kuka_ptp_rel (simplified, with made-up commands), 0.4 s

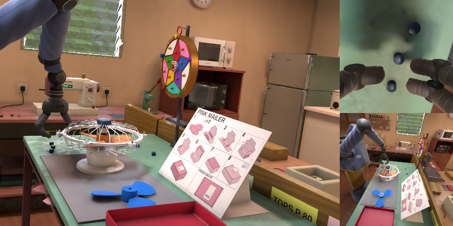R joints 130 2 -110 124 -53 23 11, 483 160 915, 1 0 -100, -93 -37 -1, 30, tips 0 -27 158, 15 27 160, -15 25 160. Torso joints 532. Base. Camera 639 -1498 1333, 20 97 -16, 98 -19 10

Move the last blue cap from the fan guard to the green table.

PTP_REL {A1 5.19, A2 5.93, A3 0.34, A4 -1.44, A5 -1.96, A6 7.51, A7 -6.11}
GRIP(29.4)
